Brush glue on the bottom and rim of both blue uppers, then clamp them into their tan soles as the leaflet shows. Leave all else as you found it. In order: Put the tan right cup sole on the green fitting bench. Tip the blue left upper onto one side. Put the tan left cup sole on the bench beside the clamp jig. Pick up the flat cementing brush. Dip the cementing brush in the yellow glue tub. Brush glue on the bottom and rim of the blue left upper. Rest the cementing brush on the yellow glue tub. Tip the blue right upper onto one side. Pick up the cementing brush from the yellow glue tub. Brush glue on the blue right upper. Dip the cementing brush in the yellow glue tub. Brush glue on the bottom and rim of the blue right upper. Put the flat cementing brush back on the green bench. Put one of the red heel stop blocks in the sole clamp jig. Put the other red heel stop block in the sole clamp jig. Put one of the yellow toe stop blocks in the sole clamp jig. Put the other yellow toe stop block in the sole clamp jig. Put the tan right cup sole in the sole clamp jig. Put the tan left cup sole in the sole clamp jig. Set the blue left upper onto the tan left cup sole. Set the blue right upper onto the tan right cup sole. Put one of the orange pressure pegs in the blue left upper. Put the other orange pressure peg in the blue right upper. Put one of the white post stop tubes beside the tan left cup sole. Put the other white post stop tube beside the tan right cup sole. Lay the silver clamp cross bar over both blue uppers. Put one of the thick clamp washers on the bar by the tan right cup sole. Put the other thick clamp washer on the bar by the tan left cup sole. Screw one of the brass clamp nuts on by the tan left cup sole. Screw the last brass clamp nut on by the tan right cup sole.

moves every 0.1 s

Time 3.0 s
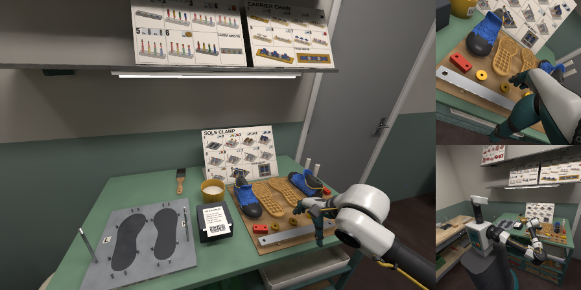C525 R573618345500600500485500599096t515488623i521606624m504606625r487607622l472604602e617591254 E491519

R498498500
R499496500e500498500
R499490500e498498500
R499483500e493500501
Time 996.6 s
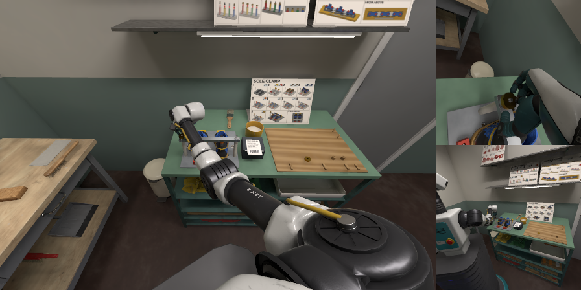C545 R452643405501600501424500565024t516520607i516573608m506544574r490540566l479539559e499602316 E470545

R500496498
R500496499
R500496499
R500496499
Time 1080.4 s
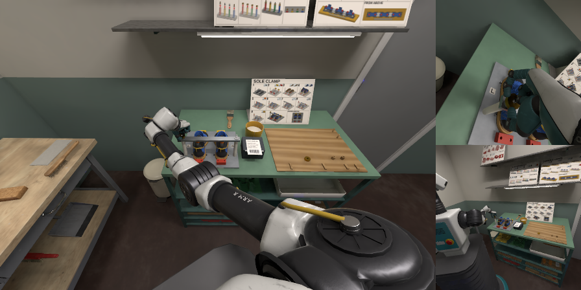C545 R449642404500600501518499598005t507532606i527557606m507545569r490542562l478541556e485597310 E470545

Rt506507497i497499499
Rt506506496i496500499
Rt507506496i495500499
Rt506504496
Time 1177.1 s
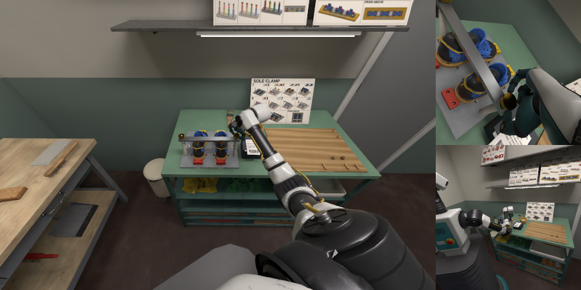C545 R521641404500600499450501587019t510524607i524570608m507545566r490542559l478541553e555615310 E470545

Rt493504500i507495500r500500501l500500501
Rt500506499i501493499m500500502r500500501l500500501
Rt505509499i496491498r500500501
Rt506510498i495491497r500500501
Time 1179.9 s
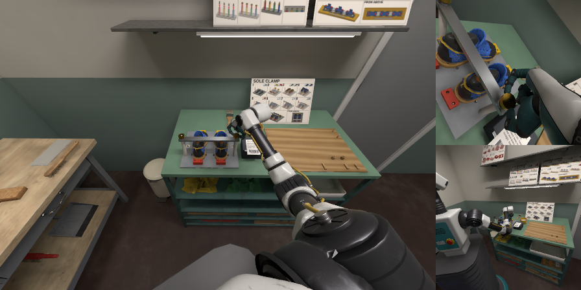C545 R521641404500600499450500587010t508529608i527565608m507544570r490542562l479541555e555615310 E470545

Rt508505496i494493496
Rt508505496i494492496
Rt507506496i495492496
hold
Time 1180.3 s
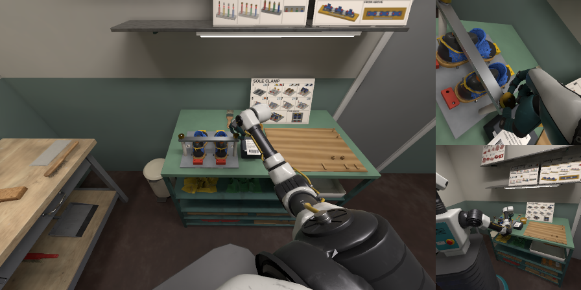C545 R521641404500600499450500587013t516528607i519567608m507544570r490542562l479541555e555615310 E470545

Rt501498499i498500499
Rt500497499i499503499
Rt500496500i500504500
Rt497498500i503503500
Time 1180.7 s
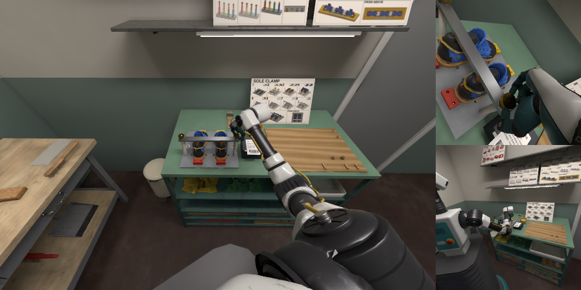C545 R521641404500600499450500587018t517524607i517569607m507544570r490542562l479541555e555615310 E470545

Rt492500500i508500500
Rt488502500i512497500
Rt488503500i511496500
Rt493504500i505495500
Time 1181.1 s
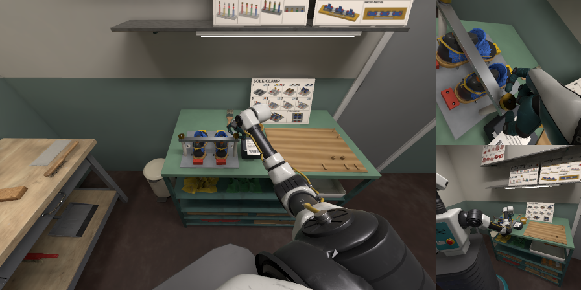C545 R521641404500600499450501587016t506525607i529568608m507544570r490542562l479541555e555615310 E470545

Rt500507499i499493499
Rt505510498i495491497
Rt507508498i495492497
hold
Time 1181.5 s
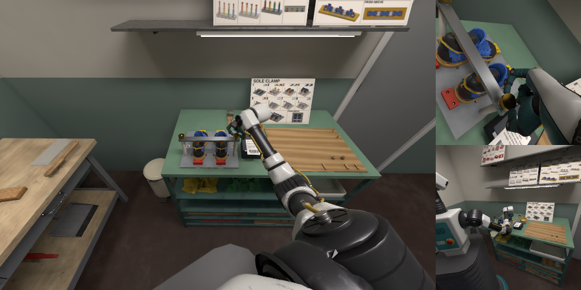C545 R521641404500600499450501587009t505530607i529563607m507544570r490542562l479541555e555615310 E470545

Rt507506498
Rt507506498i495494497
Rt508505498i494494497
Rt508505497i493494496
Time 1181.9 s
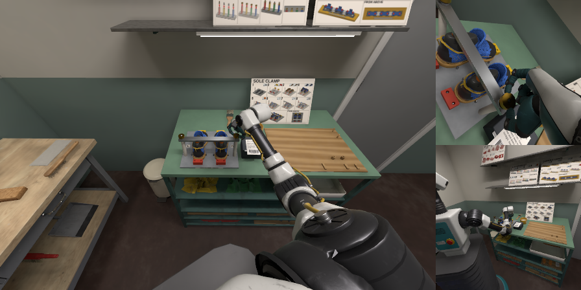C545 R521641404500600499450500587011t509529608i526566608m507544570r490542562l479541555e555615310 E470545

Rt508505496i494493496
Rt507506496i495492496
Rt506506496
Rt502498499i498499499
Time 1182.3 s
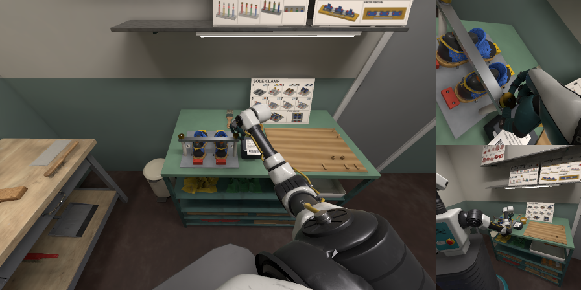C545 R521641404500600499450500587013t517527607i518567608m507544570r490542562l479541555e555615310 E470545

Rt501497500i499501500
Rt500496500i499504500
Rt499498500i502504500
Rt494499500i506502500
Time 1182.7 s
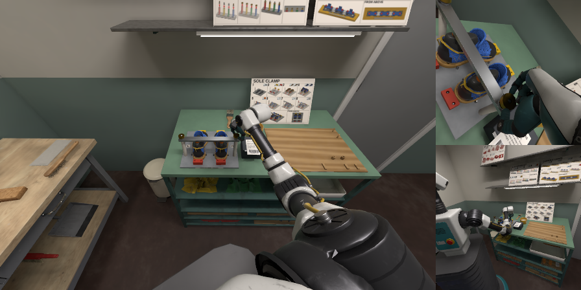C545 R521641404500600499450500587019t517523607i517570608m507544570r490542562l479541555e555615310 E470545

Rt489501500i511498500
Rt487503500i512496500
Rt491504499i508495499
Rt498506499i502494499
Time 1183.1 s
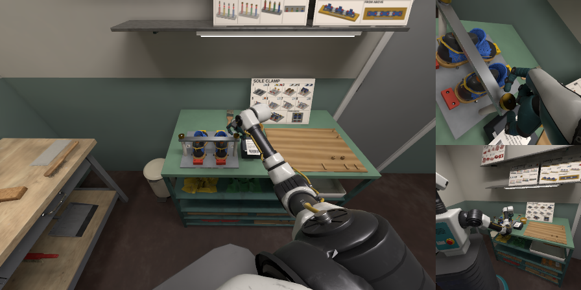C545 R521641404500600499450501587015t504526607i531567608m507544570r490542562l479541555e555615310 E470545

Rt504509499i497491498
Rt506510498i495490497
Rt506507499i495493498
Rt507506498
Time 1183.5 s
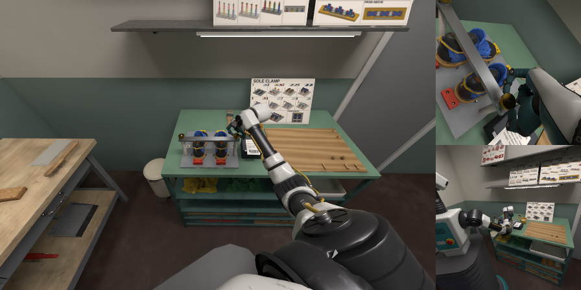C545 R521641404500600499450500587009t505530607i530563608m507544570r490542562l479541555e555615310 E470545

Rt508505498i494494497
Rt508505497i494494496
Rt509505497i494494496
Rt508505497i494493496
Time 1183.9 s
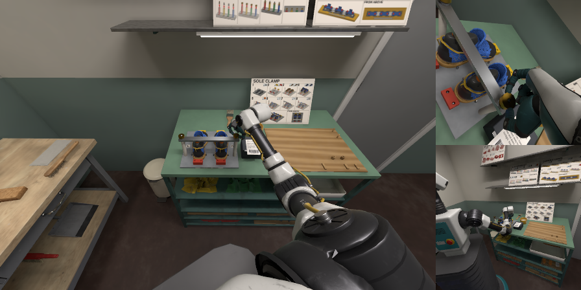C545 R521641404500600499450500587011t510529608i525566609m507544570r490542562l479541555e555615310 E470545

Rt508505496i495492496
Rt507506496i496492496
hold
Rt501498499i498500499
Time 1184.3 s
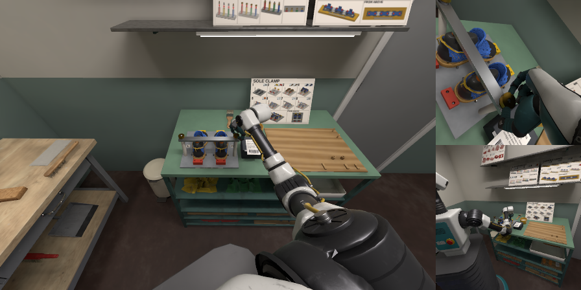C545 R521641404500600499450500587014t517527607i518567608m507544570r490542562l479541555e555615310 E470545

Rt500497499i499504499
Rt499496500
Rt496498500i504503500
Rt491500500i509500500
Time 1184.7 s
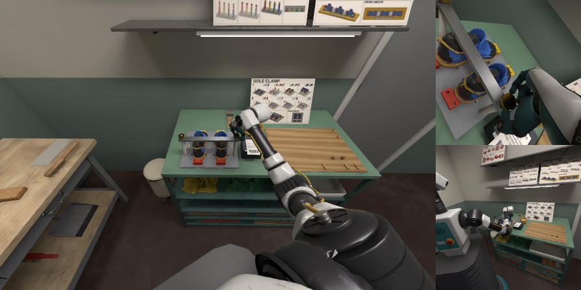C545 R521641404500600499450500587019t516523607i518571607m507544570r490542562l479541555e555615310 E470545

Rt488502500i512497501
Rt489503500i510496500
Rt495505500i504494500
Rt501508499i498492498
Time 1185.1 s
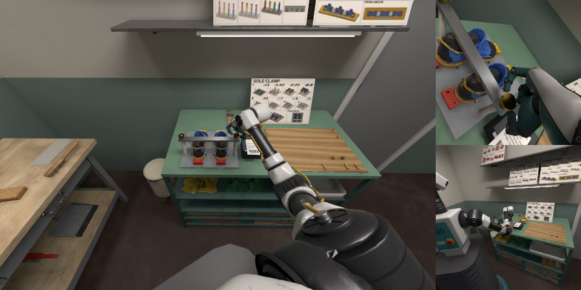C545 R521641404500600499450501587014t503526607i531566608m507544570r490542562l479541555e555615310 E470545

Rt505510498i495490497
Rt507508499
Ri496493498
Rt507506498i495494497
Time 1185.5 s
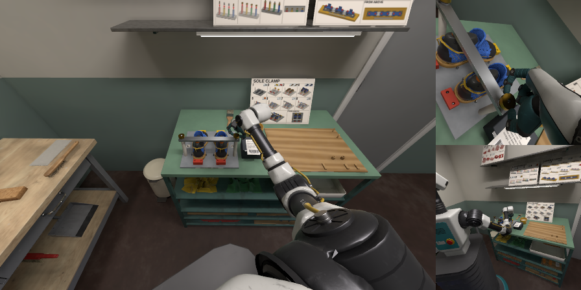C545 R521641404500600499450500587009t506530607i529563608m507544570r490542562l479541555e555615310 E470545

Rt507505497i494494496
Rt508505497i494494496
Rt509505496i494493496
R499499499t508505496i494492496
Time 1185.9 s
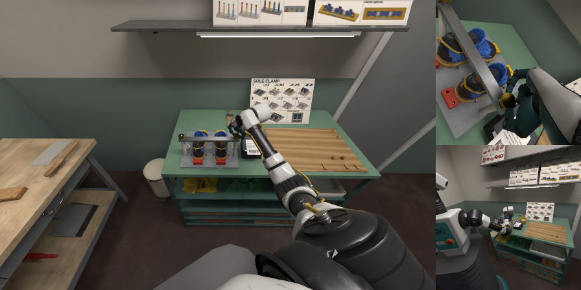C545 R521641404500600499450500587012t511529608i524567608m507544570r490542562l479541555e555615310 E470545

Rt507506496
Rt505506497i497491497
Rt502498499i498499499
Rt501497499i499502499
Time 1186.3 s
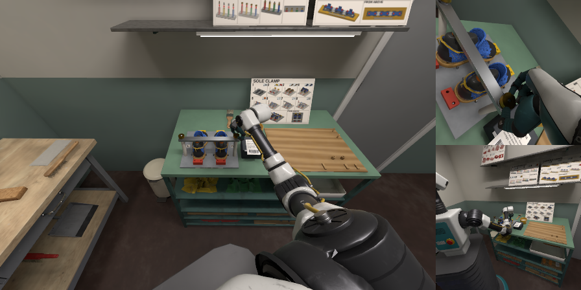C545 R521641404500600500450500587014t517526607i517567608m507544570r490542562l479541555e555615310 E470545

Rt500497499i500504499
Rt498498500i502504500
Rt493499500i507501500
Rt488501500i511498500
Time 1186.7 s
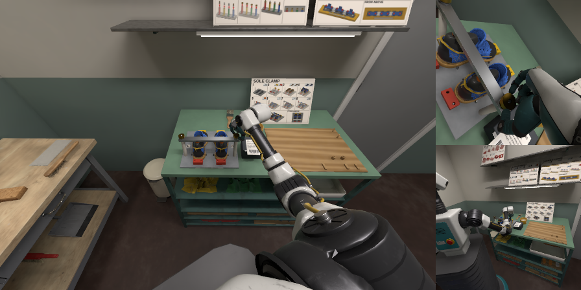C545 R521641404500600499450500587019t515523607i520571608m507544570r490542562l479541555e555615310 E470545

Rt488503500i512496500
Rt493504500i507495500
Rt499507499i500493499
Rt504509499i496491498
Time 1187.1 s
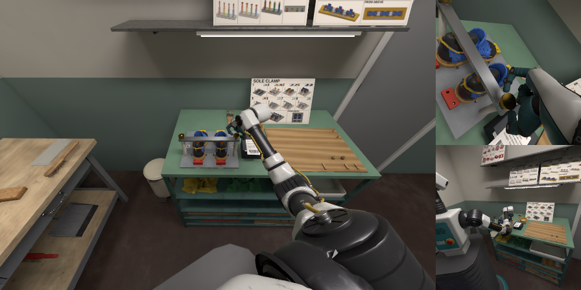C545 R521641404500600499450501587012t504527606i531565607m507544570r490542562l479541555e555615310 E470545

Rt506510498i495491497
Rt507507499
Rt507506498i495493497
Rt508505498i494494497
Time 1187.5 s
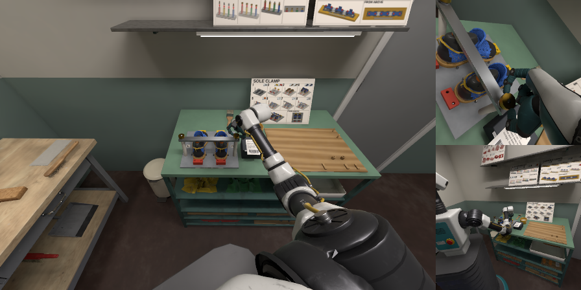C545 R521641404500600499450500587010t506529607i529564608m507544570r490542562l479541555e555615310 E470545

Rt508505497i493494496
Rt508505497
Rt508505496i494493496
Rt507506496i495492496
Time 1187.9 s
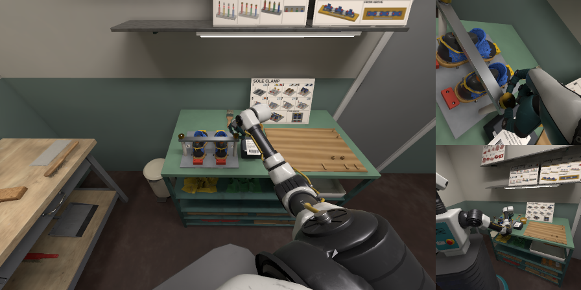C545 R521641404500600499450500587012t512528608i523567608m507544570r490542562l479541555e555615310 E470545

Rt507506496
hold
Rt501498499i499501499
Rt500496500i499504500
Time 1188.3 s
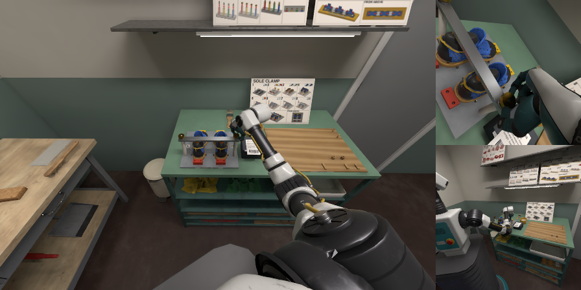C545 R521641404500600499450500587014t518526607i518567608m507544570r490542562l479541555e555615310 E470545

Rt499496500i501504500
Rt495498500i505502500
Rt490501500i510499500
Rt487503500i511496500
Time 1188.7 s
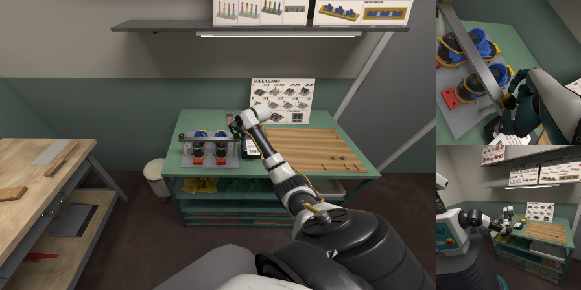C545 R521641404500600499450500587019t513523607i523570608m507544570r490542562l479541555e555615310 E470545

Rt490504500i509495500
Rt496505499i503494499
Rt503508499i498492498
Rt506510498i495491497
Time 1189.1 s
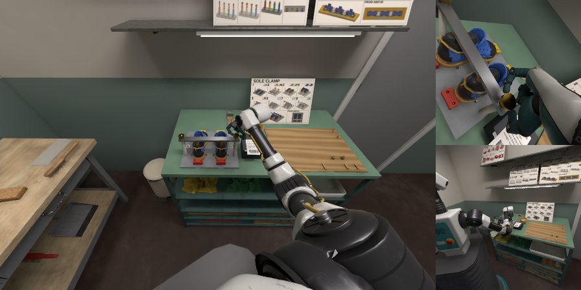C545 R521641404500600499450501587010t504529606i530563607m507544570r490542562l479541555e555615310 E470545

Rt506507499i495493498
Rt507506499
Ri495494497
Rt508506497i495494496
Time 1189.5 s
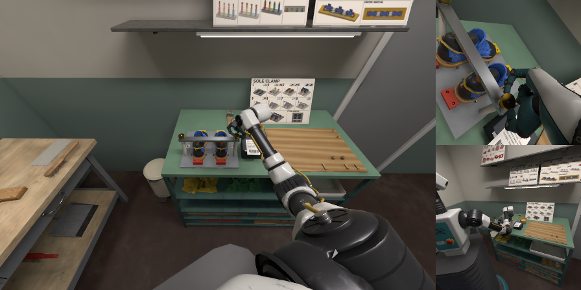C545 R521641404500600499450500587010t507529608i528564609m507544570r490542562l479541555e555615310 E470545

Rt508505497i493494496
Rt509505496
Rt508506496i494492496
Rt507506496i496491496
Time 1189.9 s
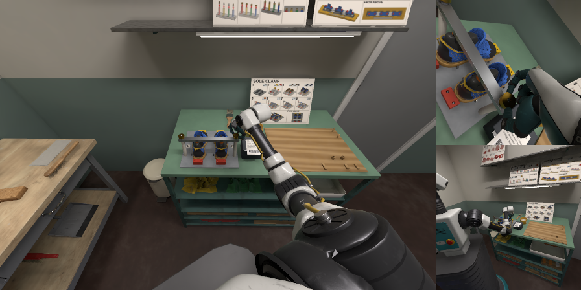C545 R521641404500600499450500587013t514528608i522567609m507544570r490542562l479541555e555615310 E470545

Rt506506496
Rt502498499i498500499
Rt500497499i499503499
Rt500496500i500504500
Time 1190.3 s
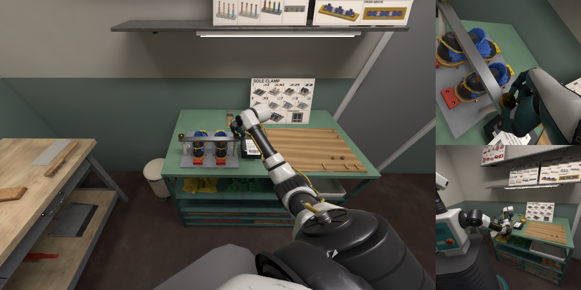C545 R521641404500600499450500587016t517525607i518568608m507544570r490542562l479541555e555615310 E470545

Rt497498500i503503500
Rt492500500i508500500
Rt487502500i511497500
Rt488503500i511496500
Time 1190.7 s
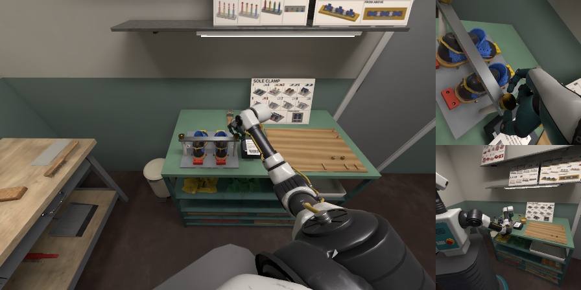C545 R521641404500600499450501587018t510524607i525569608m507544570r490542562l479541555e555615310 E470545

Rt494504500i506495500
Rt501507499i500493498
Rt505510498i495491497
Rt507508499i495492498
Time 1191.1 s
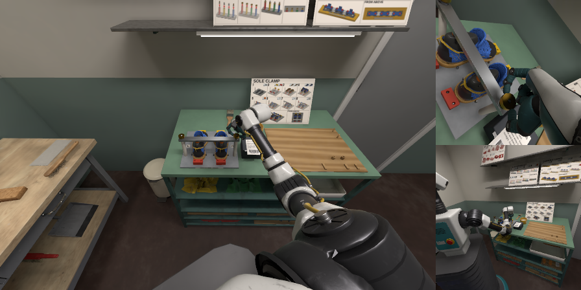C545 R521641404500600499450501587009t505529606i530563607m507544570r490542562l479541555e555615310 E470545

Ri495493498
Rt507506498i495493497
Rt507506497i494494496
Rt508506497i494494496
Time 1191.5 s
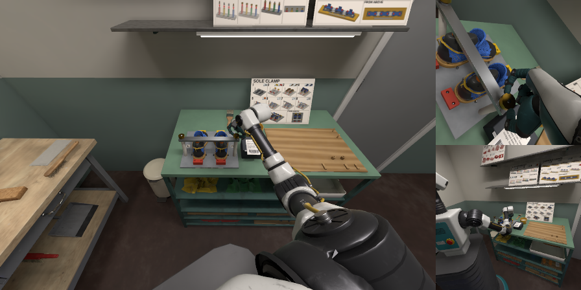C545 R521641404500600499450500587011t507529608i527565609m507544570r490542562l479541555e555615310 E470545

R499500499t508506496i494493496
Rt508506496i495492496
Rt507506496i495492496
Rt506507496
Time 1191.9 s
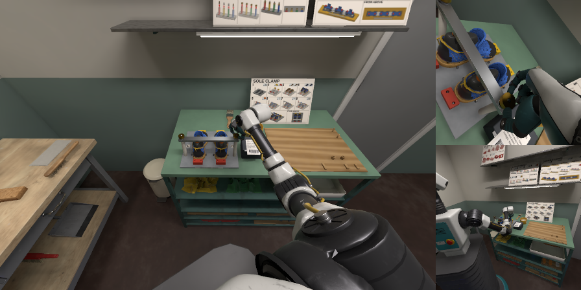C545 R521641404500600499450500587013t515527607i520567608m507544570r490542562l479541555e555615310 E470545

Rt502499499i497499499
Rt501498499i499502499
Rt500497500i500504500
Rt499497500i502504500
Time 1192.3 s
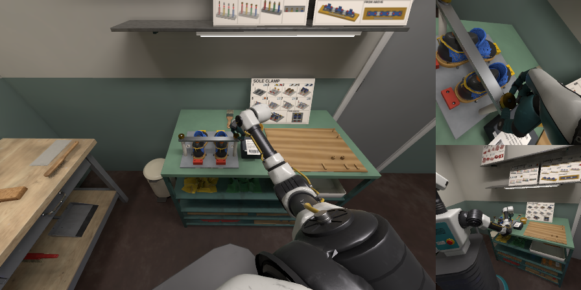C545 R521641404500600499450500587017t517525607i517569607m507544570r490542562l479541555e555615310 E470545

Rt494499500i506502500
Rt489501500i510498500
Rt487503500i512496500
Rt491504500i508495500
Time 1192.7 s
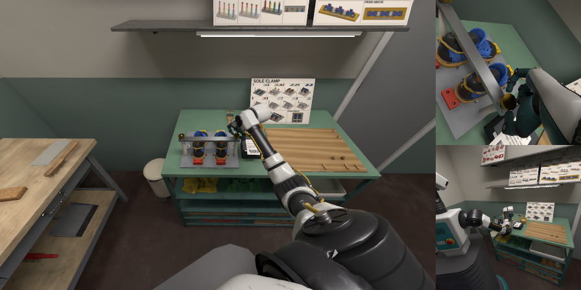C545 R521641404500600499450501587017t507524607i527569608m507544570r490542562l479541555e555615310 E470545

Rt498506499i502494499
Rt504509498i497491498
Rt506510498i495490497
Rt507507499i496493498
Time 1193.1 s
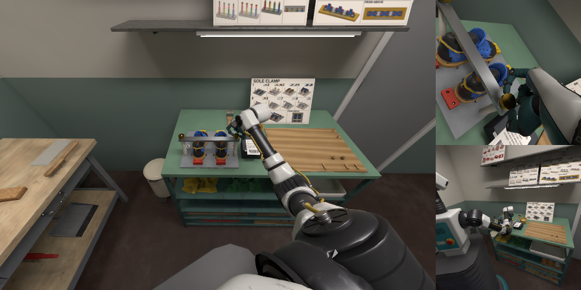C545 R521641404500600499450500587009t504530607i530563607m507544570r490542562l479541555e555615310 E470545

Rt507506498i495494497
Rt507505498i494494497
Rt508505497
Rt508505497i494494497
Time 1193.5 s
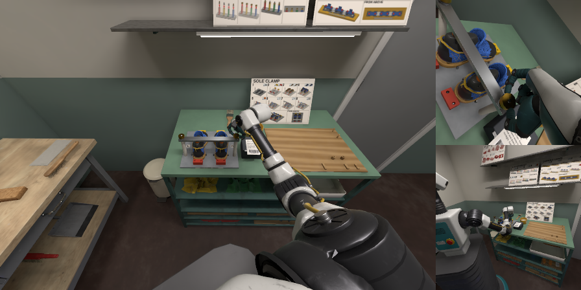C545 R521641404500600499450500587010t508529608i527565609m507544570r490542562l479541555e555615310 E470545

Rt508505496i494493496
Rt508505496i494492496
Rt507506496i496492496
hold
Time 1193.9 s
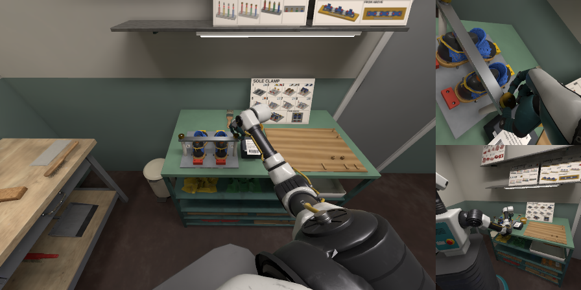C545 R521641404500600499450500587013t516527607i519567608m507544570r490542562l479541555e555615310 E470545

Rt501498499i498500499
Rt500496499i499504499
Ri500504500
Rt496498500i504503500
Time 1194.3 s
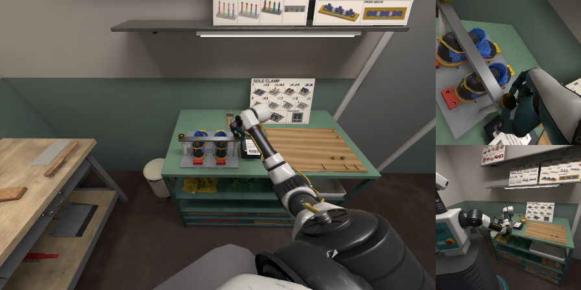C545 R521641404500600499450500587018t517524606i517570608m507544570r490542562l479541555e555615310 E470545

Rt491500500i509500500
Rt487502500i512497500
Rt488503500i510496500
Rt495505500i504494500
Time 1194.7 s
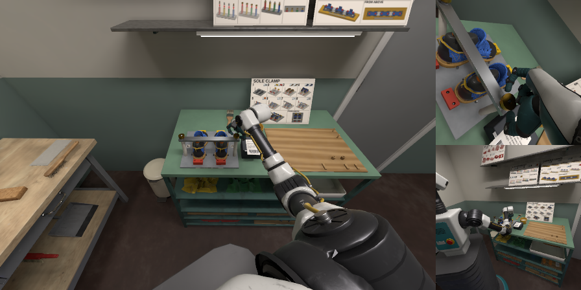C545 R521641404500600499450501587017t505525606i530568608m507544570r490542562l479541555e555615310 E470545

Rt502508499i498492498
Rt506510498i495490497
Rt507508499
Ri496493498
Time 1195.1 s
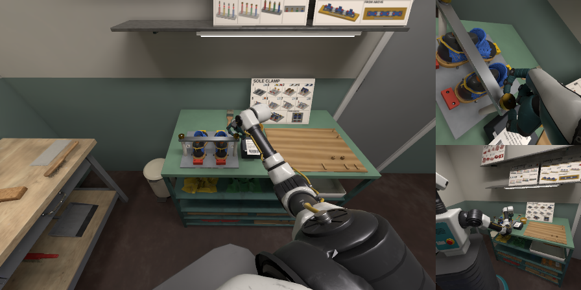C545 R521641404500600499450500587009t505530607i529563608m507544570r490542562l479541555e555615310 E470545

Rt507506498i495494497
Rt508506497i494494496
Rt509505497i494494496
Rt509505497i494493496
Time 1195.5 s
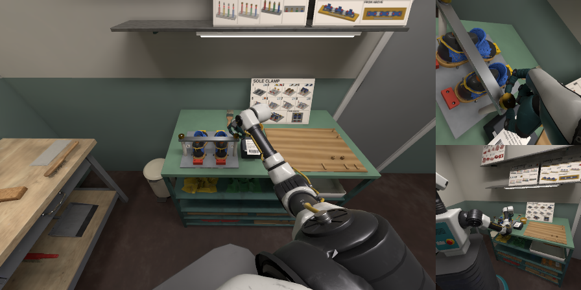C545 R521641404500600499450501587011t509529608i526566609m507544570r490542562l479541555e555615310 E470545

Rt508506496i494492496
Rt507506496
Rt506507496i497491496
Rt502499499i498499499
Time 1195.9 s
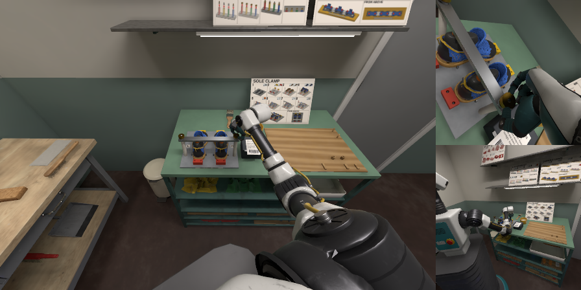C545 R521641404500600499450500587014t516527607i519567608m507544570r490542562l479541555e555615310 E470545

Rt501497499i499502499
Rt501496499i500504499
Rt498497500i502504500
Rt493499500i507501500
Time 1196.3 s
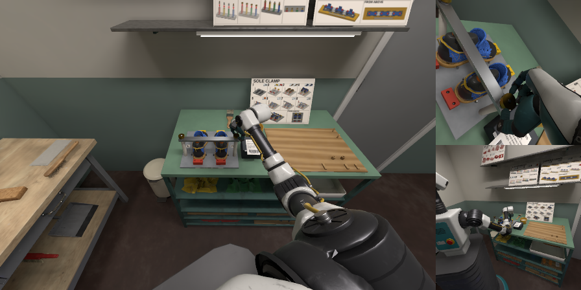C545 R521641404500600499450500587019t517523606i518570607m507544570r490542562l479541555e555615310 E470545

Rt488502500i511498500
Rt487503500i511496500
Rt493504500i507495500
Rt499507499i501493499
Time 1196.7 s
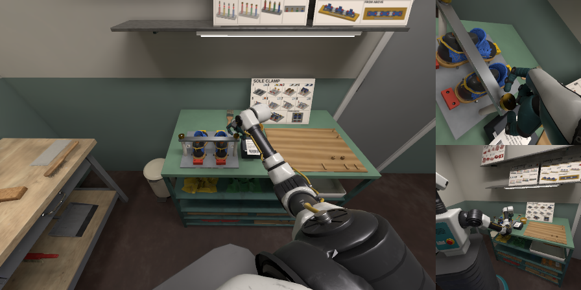C545 R521641404500600499450501587015t503526607i531567608m507544570r490542562l479541555e555615310 E470545

Rt504510499i496491498
Rt506510498i495491497
Rt507507499
Rt507506498i495494497
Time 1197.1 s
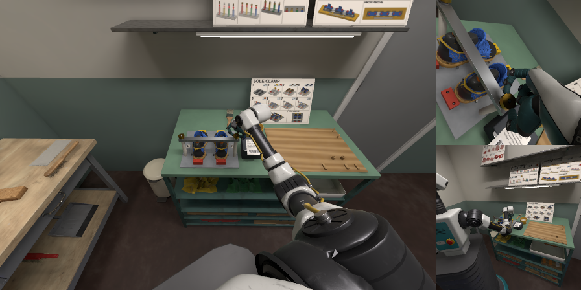C545 R521641404500600499450500587009t505530607i530563608m507544570r490542562l479541555e555615310 E470545

Rt508505498i494494497
Rt508505497i494494496
Rt509505497i494493496
Rt509505496i495492496
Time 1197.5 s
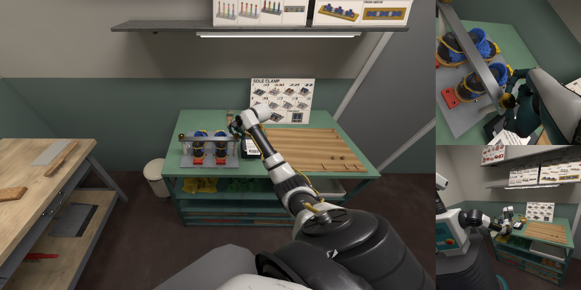C545 R521641404500600499450500587012t510529608i525567609m507544570r490542562l479541555e555615310 E470545

Rt508506496i495492496
Rt507506496i496492496
hold
Rt501498499i498501499
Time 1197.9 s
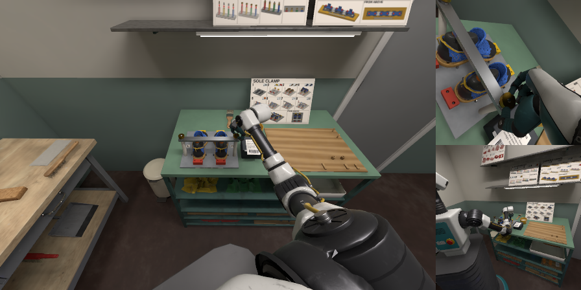C545 R521641404500600499450500587014t518527607i518567608m507544570r490542562l479541555e555615310 E470545

Rt500496499i500504499
Rt499497500
Rt495498500i505503500
Rt490501500i510499500
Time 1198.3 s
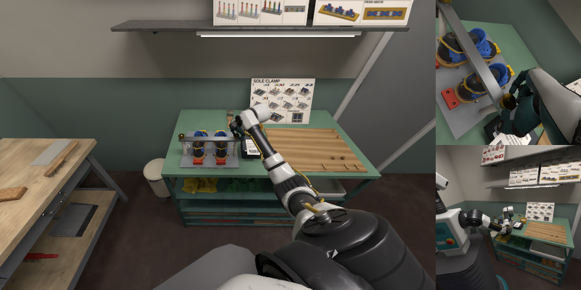C545 R521641404500600499450500587019t516523607i519571607m507544570r490542562l479541555e555615310 E470545

Rt487502500i512496500
Rt490504500i509495500
Rt496506500i503494500
Rt502509499i497492499
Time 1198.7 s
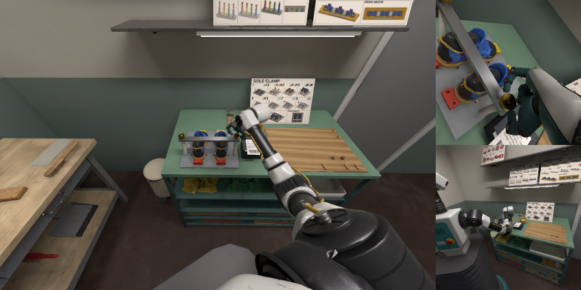C545 R521641404500600499450501587013t503527607i531566608m507544570r490542562l479541555e555615310 E470545

Rt506510498i495491497
Rt507507498
Ri496494497
Rt508506498i495494497
